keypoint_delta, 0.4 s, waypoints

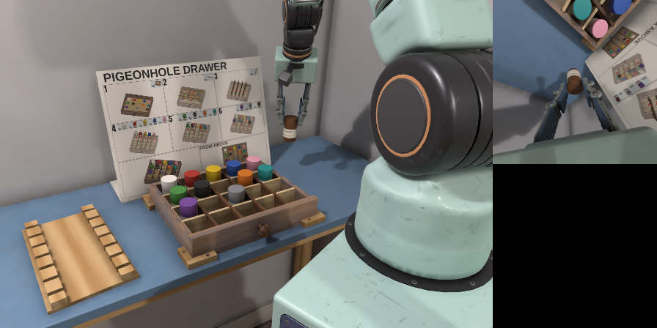R 122 325 944, 3 94 35, -99 -1 11, 34. Camera 489, 1 44 90, 100 -2 0

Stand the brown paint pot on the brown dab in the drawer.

R460517345469502501535502494
